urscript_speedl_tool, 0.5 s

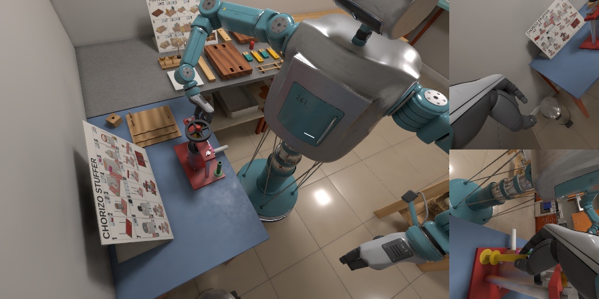R -29 716 589, -15 86 -48, 96 0 -29, 2, tips 15 35 124, 16 59 125, 7 45 63. L 367 538 65, 0 100 -1, 94 0 34, 19, tips 15 -23 124, 16 -70 125, 6 -44 74. Base. Camera 840, 8 83 55, 99 -10 0

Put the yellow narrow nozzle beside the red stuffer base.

speedl(in_tool([0.005, 0.000, 0.009, 0.00, 0.00, 0.00]), a=5) # right
rq_move(255) # right
set_thumb([0.001, -0.005, 0.001]) # right
set_index([0.000, 0.004, 0.002]) # right
set_middle([0.000, 0.000, 0.000]) # right
speedl(in_tool([0.000, 0.000, 0.000, 0.00, 0.00, 0.00]), a=5) # left
rq_move(206) # left
set_thumb([0.000, 0.000, 0.000]) # left
set_index([0.000, 0.000, 0.000]) # left
set_middle([0.000, 0.000, 0.000]) # left
set_base([0.000, 0.000, 0.000])
